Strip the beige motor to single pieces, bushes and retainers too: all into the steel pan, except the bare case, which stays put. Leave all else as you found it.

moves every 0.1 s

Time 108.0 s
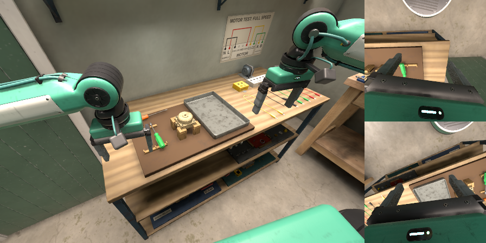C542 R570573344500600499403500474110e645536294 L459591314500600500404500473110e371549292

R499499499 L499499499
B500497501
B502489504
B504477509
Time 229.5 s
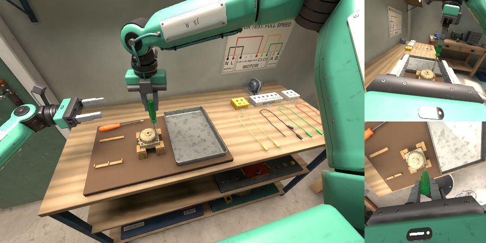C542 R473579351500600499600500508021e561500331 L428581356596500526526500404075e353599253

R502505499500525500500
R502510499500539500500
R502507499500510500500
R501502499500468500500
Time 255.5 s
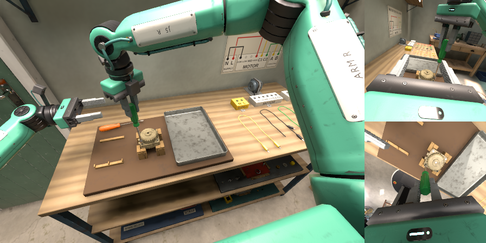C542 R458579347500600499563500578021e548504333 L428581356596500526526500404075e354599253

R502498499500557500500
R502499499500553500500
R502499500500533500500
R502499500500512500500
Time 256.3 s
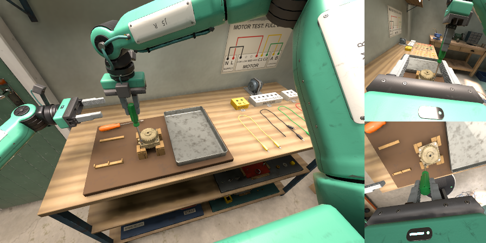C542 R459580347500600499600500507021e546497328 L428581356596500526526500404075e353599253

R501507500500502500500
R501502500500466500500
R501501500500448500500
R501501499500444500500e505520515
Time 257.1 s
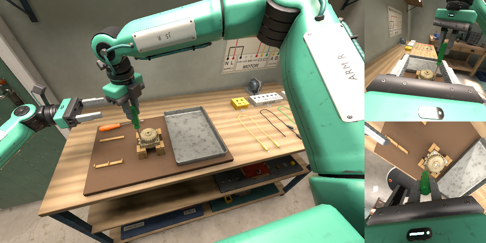C542 R458582347501600500536499593021e548509336 L428581356596500526526500404075e354599253

R501499499499445500500
R501499498499444500500
R502499498500444500500e502517508
R502499498499445500500
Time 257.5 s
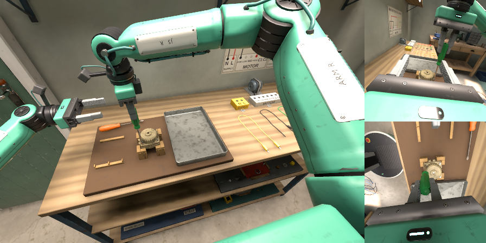C542 R458583347501600501457500590021e550515340 L428581356596500526526500404075e354599253

R502499498499445500500
R502499498500445500500e501515507
R502499498500445500500
R502499499499445500500
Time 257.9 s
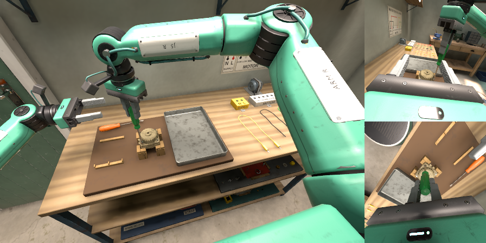C542 R459583347501600501405500530021e551521342 L428581356596500526526500404075e354599253

R502499499499444500500e500514505
R502499499500444500500
R502499499500444500500
R502499499500445500500
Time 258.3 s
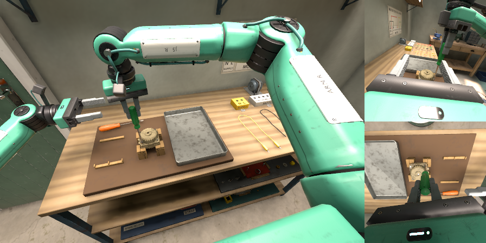C542 R459582347500600501413501451021e552527344 L428581356596500526526500404075e354599253

R502499499500445500500e499512504
R502498499500452500500
R501492499500491500500
R501487499500534500500e498488496
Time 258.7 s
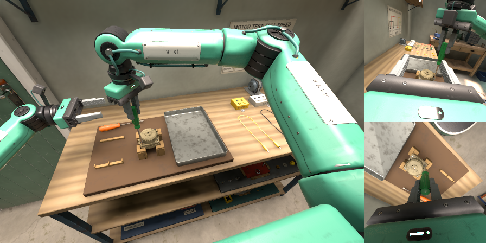C542 R459582347500600501451500413021e552530345 L428581356596500526526500404075e354599253

R500489498500555500500e498483494
R500495498500559501500e498486495
R501499499499559501500e498489496
R501500500499559501500
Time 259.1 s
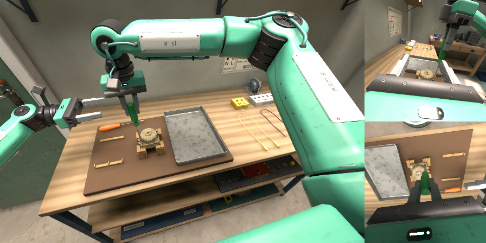C542 R459579347500600501402500478021e551523343 L428581356596500526526500404075e354599253

R500499500500558500500
R500498499500558500500e496486494
R501498499500559500500
R501499499500559501500
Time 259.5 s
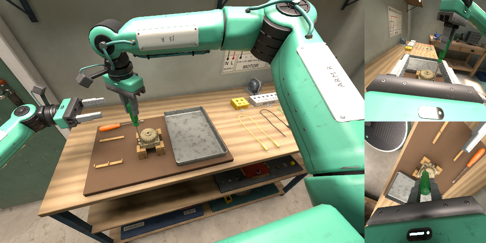C542 R458579347501600500420501560021e550517340 L428581356596499526526500404075e354599253

R501499500500559501500e497486493
R501499500500559500500
R501498500500559500500
R502499500500559500500e496485491
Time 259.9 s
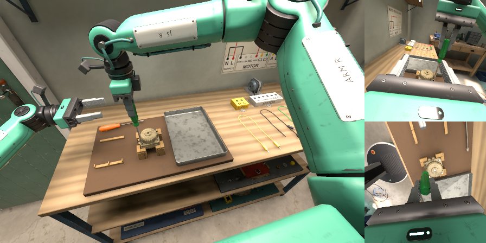C542 R458579347501600500495501600021e549511337 L428581356596500526526500404075e354599253

R502499500500558501500
R502499500500558501500
R502499500500559500500e493482488
R502499500500559500500
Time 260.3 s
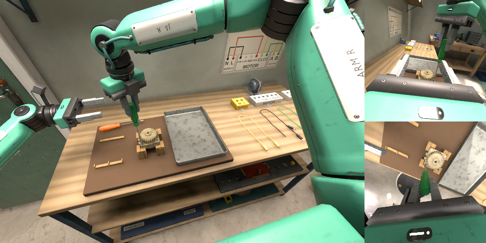C542 R458579347500600499573501568021e548503332 L428581356596500526526500404075e353599253

R502498499500559500500
R502499499500559500500
R502499500500559500500e489481482
R502499499500558500500
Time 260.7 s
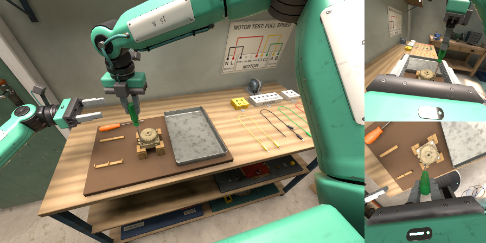C542 R459579347500600499599500488021e544494325 L428581356596500526526500404075e354599253

R502498499500558500500
R503498499500555501500
R503498499500535501500
R502499499
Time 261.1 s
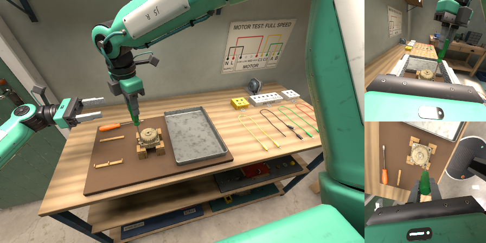C542 R459579347499600500566500425021e541487318 L428581356596499526526500404075e354599253

R501499500500502500500
hold
hold
R502506498500523500500
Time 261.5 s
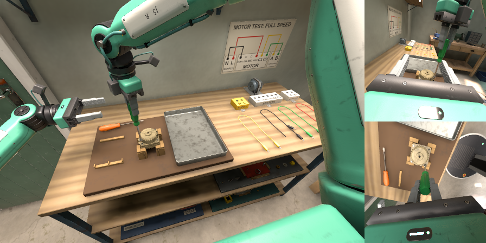C542 R459579347499600500565500424021e541487318 L428581356596500526526500404075e354599253

R503512498500540500500
R502509497500510500500e497505505
R501502498500467500500e513520525
R502501501500445500500
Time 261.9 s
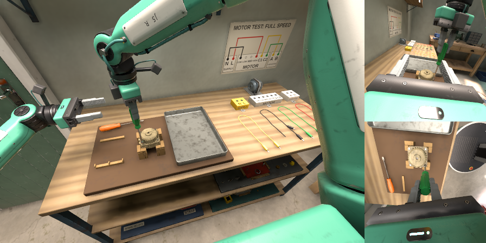C542 R459582347500600501558501418021e541488320 L428581356596499526526500404075e354599254

R502500501499441500500
R501499499500441499500
R500499498501441499500
R500499498500441499500
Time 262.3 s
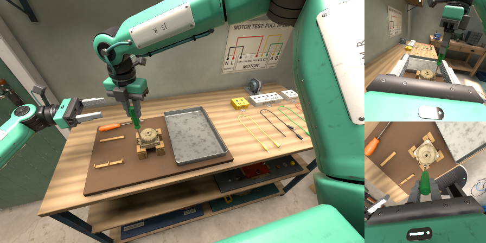C542 R459583347500600500600500492021e546498329 L428581356596500526526500404075e354599253

R501499499499441500500e505522516
R501499499499442500500
R501499498499442500500
R501499498500441500500
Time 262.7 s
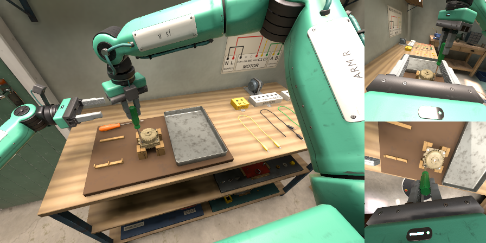C542 R459582347500600500571500571021e548506335 L428581356596500526526500404075e354599253

R501499498499441499500e502519511
R501499498499441499500
R501499497500441499500
R502499497499441500500e502518509
